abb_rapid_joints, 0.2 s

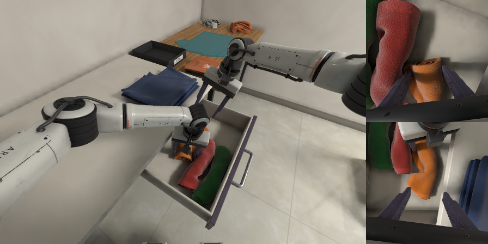R joints 90 21 -100 59 -72 71 65, 604 -98 853, 3 28 -96, 51 82 26, 79. L joints 75 0 -103 71 -108 79 66, 473 -7 712, 10 14 -98, 16 98 16, 77. Torso joints 318. Base. Head 0 49. Camera 148 0 1284, 66 0 -75, 0 -100 0
T_ROB_R: MoveAbsJ [90.5,21.3,-99.9,58.8,-71.9,70.7,65.2], vmax, fine, tool0;
T_ROB_R: g_MoveTo 79.5;
T_ROB_L: MoveAbsJ [75.2,0.5,-103.1,70.8,-107.9,79.4,66.0], vmax, fine, tool0;
T_ROB_L: g_MoveTo 77.0;
Set_torso [317.9];
Set_base [0.0,0.0,0.0];
Set_head [-0.1,48.6];

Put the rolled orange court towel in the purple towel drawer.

T_ROB_L: g_MoveTo 55.6;
Set_base [0.1,0.0,0.0];
